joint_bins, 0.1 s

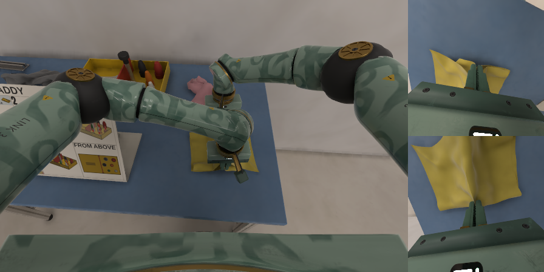R joints 87 4 -120 57 -93 80 -158, 497 -61 58, -17 -1 -98, -5 100 0, 3. L joints 78 -1 -109 90 98 -86 123, 346 -65 56, 2 0 -100, -3 100 0, 3. Torso joints 421. Base. Head 0 57. Camera 110 0 594, 54 0 -84, 0 -100 0

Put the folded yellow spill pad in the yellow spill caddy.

133 130 129 133 128 130 129 11 133 128 129 132 132 126 131 10 128 128 128 128 128 128
